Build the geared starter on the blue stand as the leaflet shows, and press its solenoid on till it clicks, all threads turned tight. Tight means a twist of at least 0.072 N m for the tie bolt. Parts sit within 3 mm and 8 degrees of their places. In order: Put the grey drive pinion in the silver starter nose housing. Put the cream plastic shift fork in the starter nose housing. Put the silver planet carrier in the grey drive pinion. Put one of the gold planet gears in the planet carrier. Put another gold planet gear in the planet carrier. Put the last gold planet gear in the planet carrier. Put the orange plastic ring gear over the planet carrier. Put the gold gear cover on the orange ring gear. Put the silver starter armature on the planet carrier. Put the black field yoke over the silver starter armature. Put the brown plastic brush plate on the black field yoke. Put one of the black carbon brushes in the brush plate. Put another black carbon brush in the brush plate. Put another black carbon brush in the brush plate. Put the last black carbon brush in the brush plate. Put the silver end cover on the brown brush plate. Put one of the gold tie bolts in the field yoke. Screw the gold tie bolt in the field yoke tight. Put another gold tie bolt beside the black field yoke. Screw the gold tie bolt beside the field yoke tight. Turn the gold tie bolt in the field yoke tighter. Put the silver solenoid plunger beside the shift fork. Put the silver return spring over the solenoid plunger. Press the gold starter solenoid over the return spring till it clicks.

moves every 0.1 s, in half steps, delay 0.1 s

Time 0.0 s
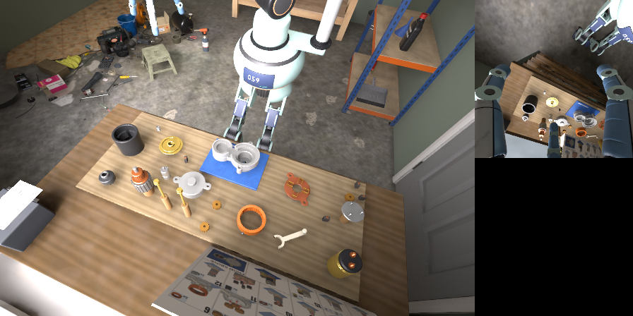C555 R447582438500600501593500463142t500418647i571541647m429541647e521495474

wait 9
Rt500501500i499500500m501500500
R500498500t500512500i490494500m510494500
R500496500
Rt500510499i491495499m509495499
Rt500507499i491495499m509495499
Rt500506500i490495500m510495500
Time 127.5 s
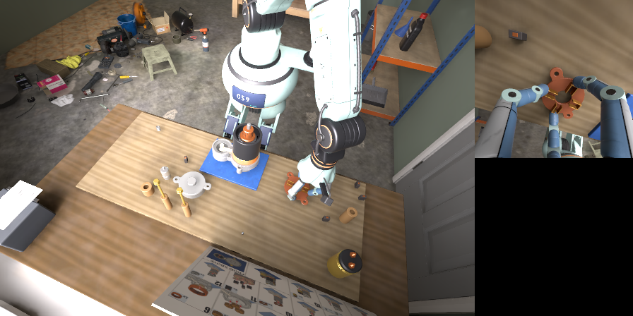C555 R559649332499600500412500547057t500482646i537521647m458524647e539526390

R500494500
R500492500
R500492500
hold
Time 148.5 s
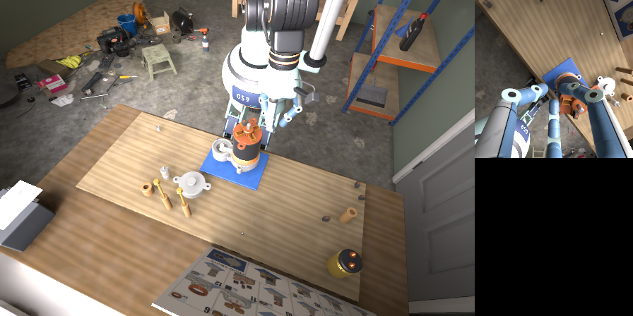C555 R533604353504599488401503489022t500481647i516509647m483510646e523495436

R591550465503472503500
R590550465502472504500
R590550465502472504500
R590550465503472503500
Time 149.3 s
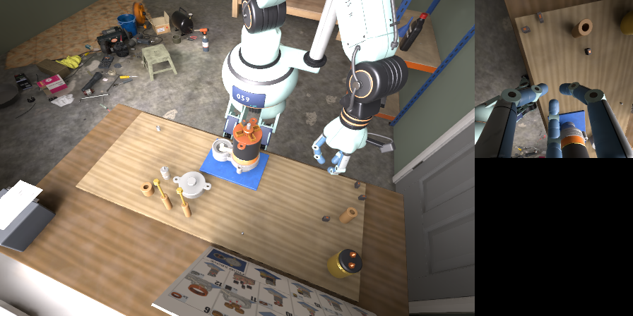C555 R572626338502600495414499449023t500481647i516509647m483510646e540510406

R589550464503472501500
R586550467503472501500
R580546469503474501500
R570538471503478501500
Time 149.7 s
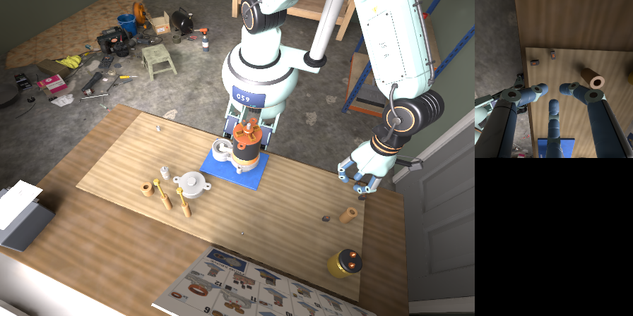C555 R591636331501600498427499432023t500481647i516509647m483510646e552524395

R552528479502484499500
R533520486502490499500
R515510494
hold
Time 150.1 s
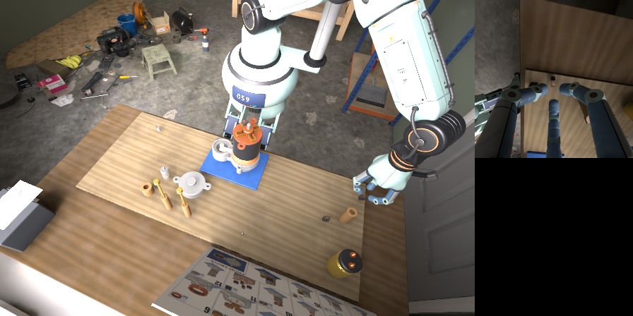C555 R601642327500600500434500425023t500481647i516509647m483510646e560535390

R500500500
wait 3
R500500500500498500500
hold
hold
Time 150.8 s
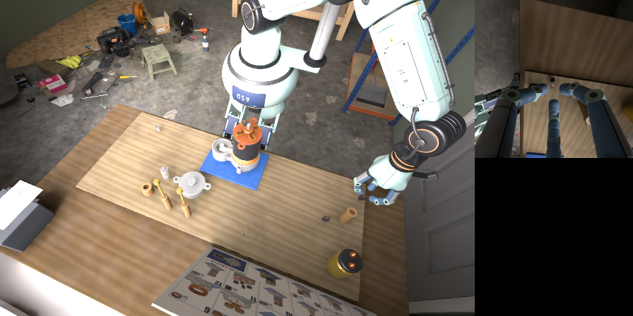C555 R601642327500600500434500425023t500481647i516509647m483510646e561535390

R501516502
R499532503500502500500
R499538503
R500530500
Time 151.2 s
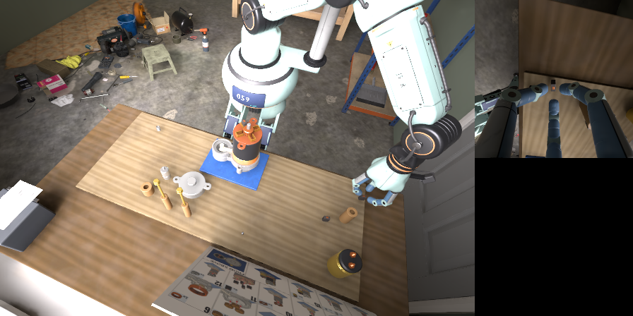C555 R601645327500600500434500425023t500481647i516509647m483510646e561537389

R500518500
hold
hold
hold
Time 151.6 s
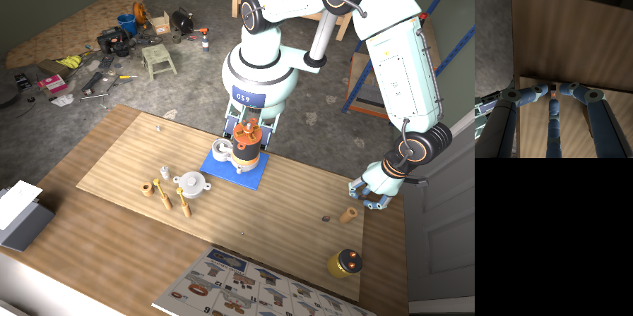C555 R601650327500600500434500425023t500481647i516509647m483510646e562539388

R500500500t500505500i496498500m504498500
hold
Rt500505500i496498500m504498500
Rt500505500i496497500m504498500
Rt500505500i496497500m504498500
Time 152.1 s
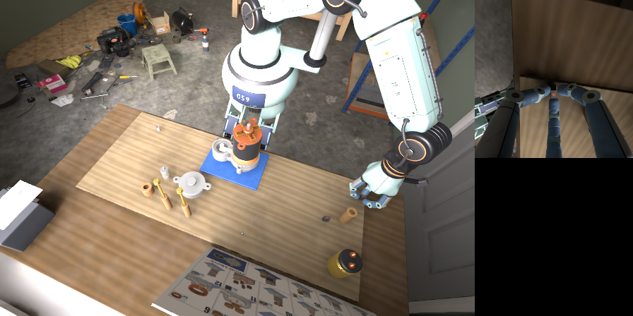C555 R601650327500600500434500425014t500485647i513508647m486508646e562539388

Rt500505500i495497500m504498500
Rt500500499i500500499m504497500
Rt500504498i496497497m503498498
Rt500507496i492495495m506496496
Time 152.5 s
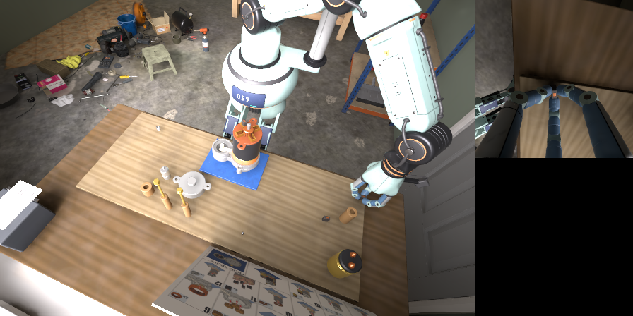C555 R601650327500600500434500425009t500488648i511507648m489506647e562539388

Rt500510495i488492493m509495494
Rt500510495
hold
Rt500509496i489492494
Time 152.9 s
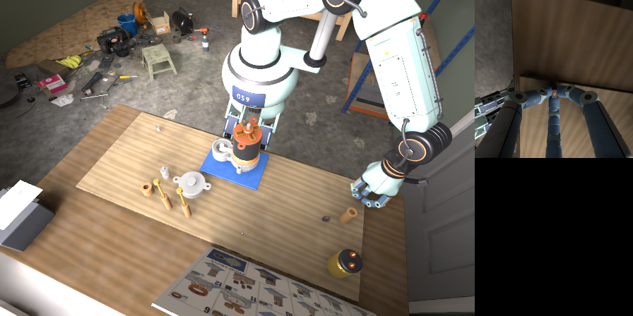C555 R601650327500600500434500425006t500489646i510507646m491505646e562539388

Ri489491494
hold
R496492502
R491478504500498500500
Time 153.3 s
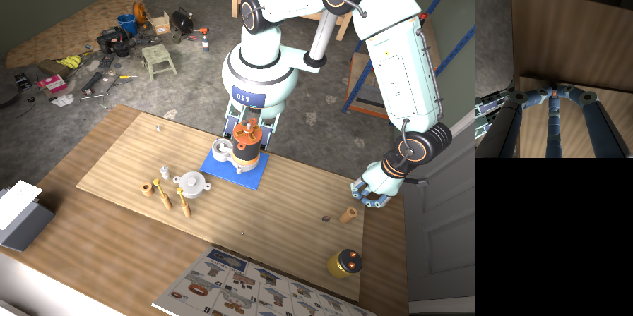C555 R601650327500600500434500425006t500489646i510507647m491505646e562539388

R474464506500494500500
R451454513500490500500
R431448517500488500500i490490493
R422446521500486500500
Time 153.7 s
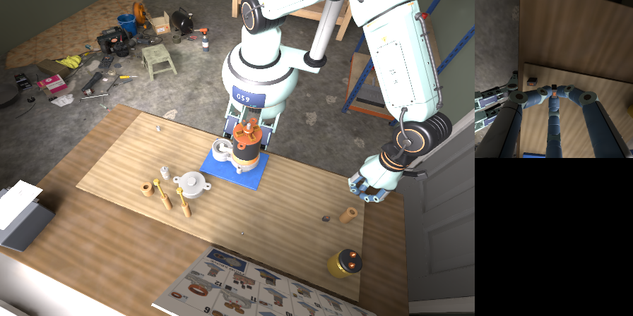C555 R596643329501600500437500422006t500489647i510507647m491505646e557532390

R416448521501484502500
R414450522501484502500
R414450522501484502500
R414450522501484502500
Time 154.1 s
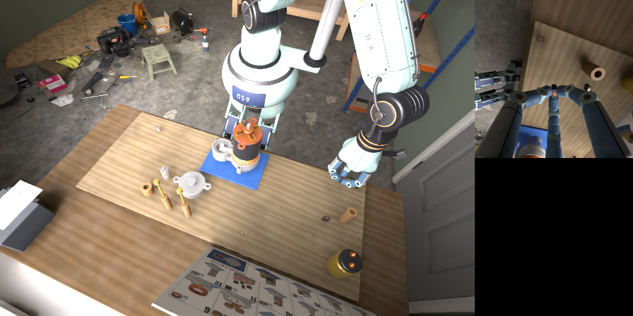C555 R580633333501600499445500416006t500489647i510506647m491505646e546519398

R414450522501484502500
R414450522503484501500
R414450522503484501500
R411450521501484502500
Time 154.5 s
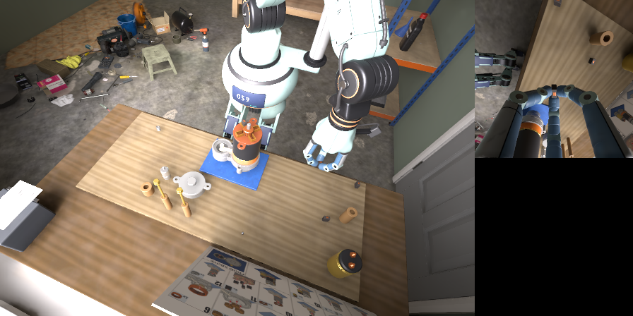C555 R559620339501600499457500410006t500489647i510506647m491505646e535509407

R411450521501484502500i491489493m508496496
R412450523501484502500
R414452522500484500500
R414452522501484502500
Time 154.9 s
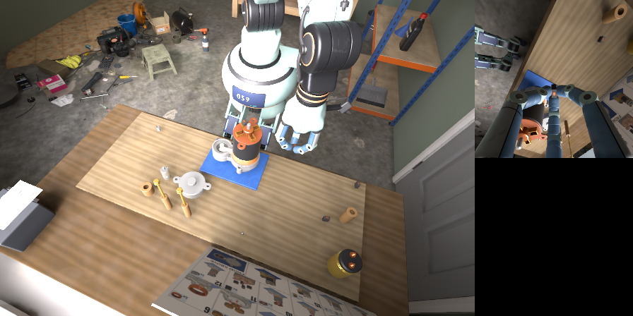C555 R540609343501600499469500405006t500489647i510506647m492505646e527502417

R414452522501484502500
R410454524501484502500
R416466521501486502500i490490493m506497496
R421482519501486502500
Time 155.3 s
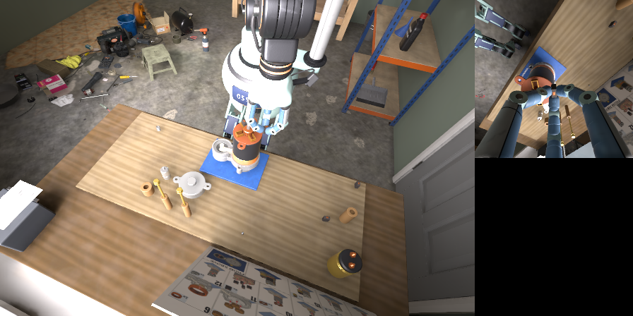C555 R523600348501600499479499402006t500489647i511505647m492505646e522498427

R443500513501490502500
R473518507
R492520501501498502500
R499510498
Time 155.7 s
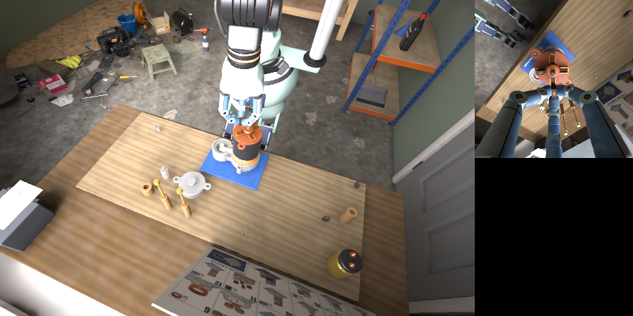C555 R509598352501600499488500401006t500489647i511505647m492505645e519498429

hold
Rm505497497
hold
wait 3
R498512501500500496500
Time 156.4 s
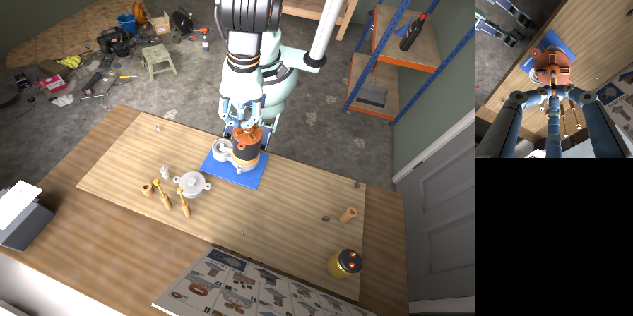C555 R508600352500600500488500401006t500489647i510505647m492505645e519498428

R496524502500500494500
R499526503498500496500
R503520501
R503510501t501510495m504497498
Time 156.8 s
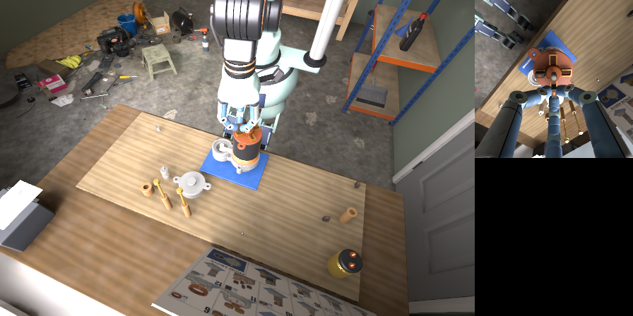C555 R508604352503600499488500401006t500489647i510505647m492505645e519498427

hold
hold
R500504500
R500506500
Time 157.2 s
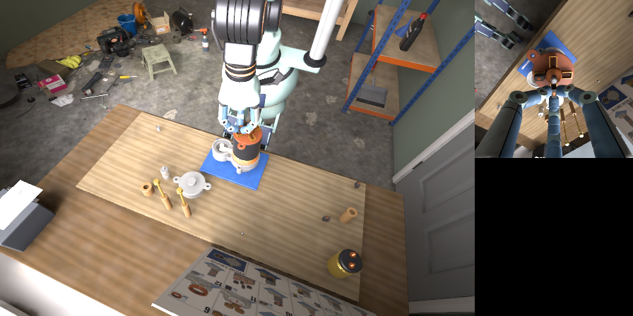C555 R508605352503600499488499401006t500489647i510506647m491505646e519499426

R500508500
R500506500
hold
hold
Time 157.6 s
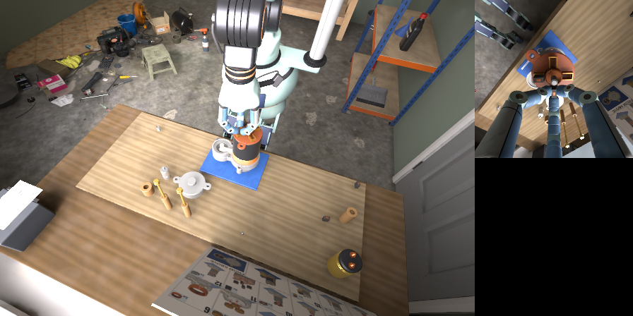C555 R508606352503600499488499401006t500489647i510506647m491505646e518499426

R500502500t500509495i488494493m509495494
R500506500
R500508500
hold
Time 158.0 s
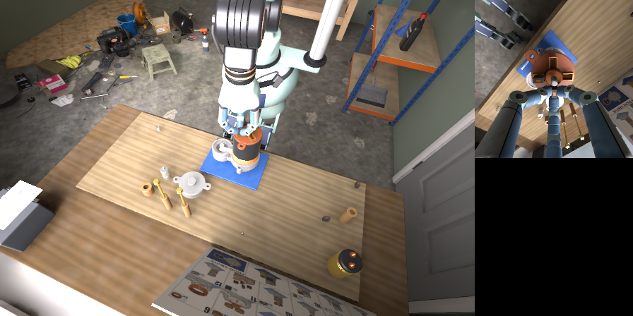C555 R508607352503600499488499401006t500489646i510506647m492505645e518499425

hold
hold
Rt500504498i495496497m504498498
Rt500499500i500499500m500500501
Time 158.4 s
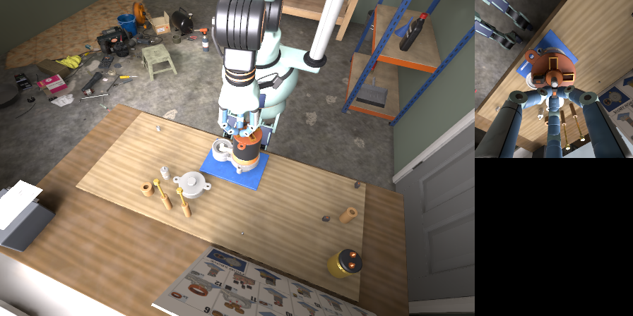C555 R508608352503600499488499401005t500489646i509507646m492505645e518499425

Rt500498500i502501500m498501500
Rt500496500i504502500m496502500
Rt500496500i504502500
Rm497502500
